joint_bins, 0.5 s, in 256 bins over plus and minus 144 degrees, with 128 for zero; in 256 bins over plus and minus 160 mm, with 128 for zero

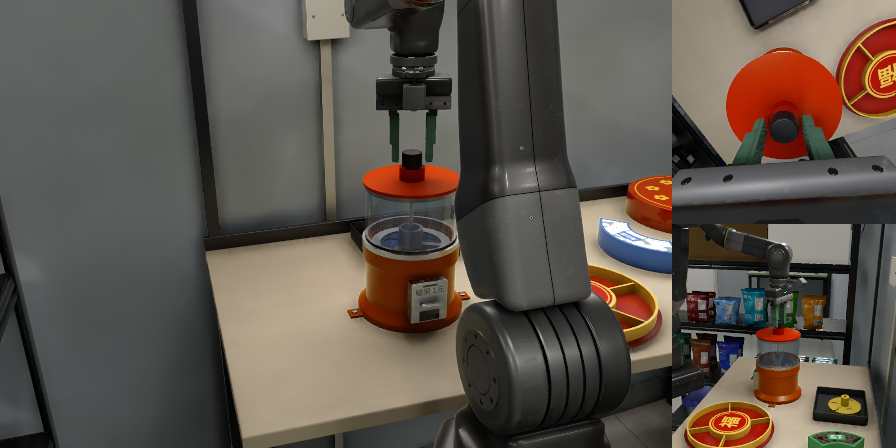R joints 53 26 77 0 77 -161, 297 -426 1070, 0 0 -100, -95 -31 0, 41. Torso joints 437. Camera 35 536 1364, 35 -86 -38, -93 -37 -3

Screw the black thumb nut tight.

128 128 128 128 128 125 1 128
